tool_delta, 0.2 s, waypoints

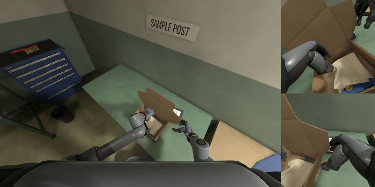R 263 694 242, -54 74 40, 64 6 77, 60, tips 17 8 124, 27 85 125, 6 85 125, -16 85 121. L 75 696 306, 12 98 13, -64 18 -75, 30, tips 17 -24 123, 26 -70 124, 6 -70 124, -15 -70 121. Base. Head 0 52. Camera 835, 0 79 62, 100 0 0

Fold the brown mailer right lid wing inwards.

R500498501t500500500i500500500m500500500r500500500 L500500500500500500499t500500500i500499500m500500500r500500499 B500500500
